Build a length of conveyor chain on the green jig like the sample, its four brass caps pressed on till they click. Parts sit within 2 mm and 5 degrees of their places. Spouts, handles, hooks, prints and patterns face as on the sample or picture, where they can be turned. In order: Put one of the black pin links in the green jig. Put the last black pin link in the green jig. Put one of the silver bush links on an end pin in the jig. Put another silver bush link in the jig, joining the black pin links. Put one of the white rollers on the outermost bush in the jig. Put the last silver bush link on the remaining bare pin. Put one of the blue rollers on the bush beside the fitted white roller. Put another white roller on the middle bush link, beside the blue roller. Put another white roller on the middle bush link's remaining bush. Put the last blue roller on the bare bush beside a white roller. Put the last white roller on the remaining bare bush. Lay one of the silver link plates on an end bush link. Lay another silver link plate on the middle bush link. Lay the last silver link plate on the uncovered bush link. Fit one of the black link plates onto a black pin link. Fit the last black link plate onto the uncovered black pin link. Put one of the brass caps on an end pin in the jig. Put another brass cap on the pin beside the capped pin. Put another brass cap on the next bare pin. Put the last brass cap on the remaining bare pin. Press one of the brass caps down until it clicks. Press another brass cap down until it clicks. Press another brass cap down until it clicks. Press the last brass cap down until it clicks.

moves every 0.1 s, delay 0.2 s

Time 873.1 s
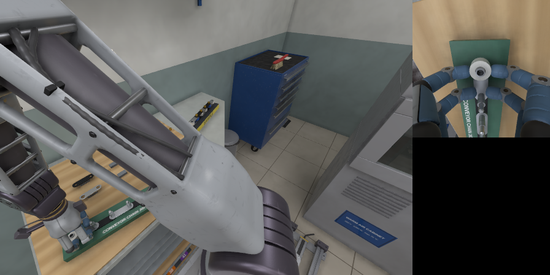C540 R401640304500600500439500579024t518479631i518520631m482514629r482485629e446495293

Rt500501500i500499500
Rt500499500i500501500
Rr500499500
R500500500t500499500i500501500m500501500r500498500
R500499500t500499500i500501500m500502500
R500496500t500496500i500503500m500504500r500496500
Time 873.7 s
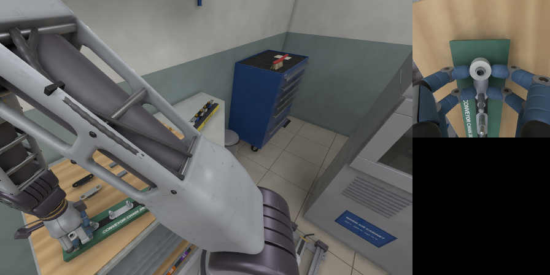C540 R401640304500600500439500579027t518478631i518521631m482515629r482485629e446495293

R500489500t500494500i500506500m500509501r500491501
R500482501m500510501r500491501
R502479508t500498500r500493501
R506481518501499500500t500503500i500498500m500502501r500499501
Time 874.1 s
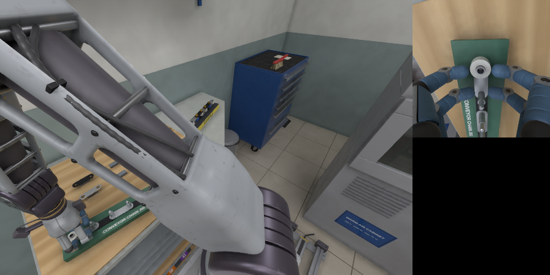C540 R401638304500600500439500579033t518474631i518524631m482519629r482481629e447494293

R511486533501498500500t500503500i500498500r500500501
R514492545500497499500i500498499m500499500
R516496552500497499500
R517498553500497500500
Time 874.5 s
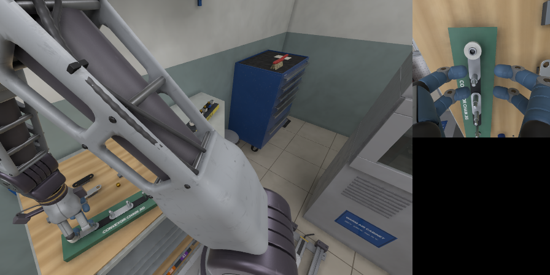C540 R403630311500600500438499578035t518474631i518525631m482525631r482475631e454489296

R517499554500497500500
R517500554501497500500
R517500553501497500500
R517500553501497500500
